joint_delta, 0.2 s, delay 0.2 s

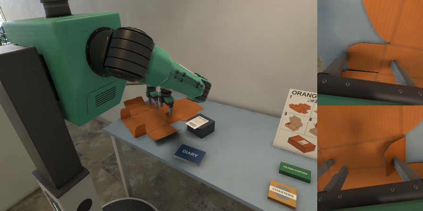R joints 55 7 -84 64 59 -68 83, 610 48 60, 6 14 -99, -40 -90 -15, 104. L joints 45 16 -51 48 45 -77 -3, 688 219 13, -2 -2 -100, -42 -91 2, 98. Torso joints 810. Base. Camera -272 -607 712, 68 55 -49, 59 -80 -8

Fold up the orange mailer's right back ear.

R485442499393496532460499 L498492491486485513511495 B500500500
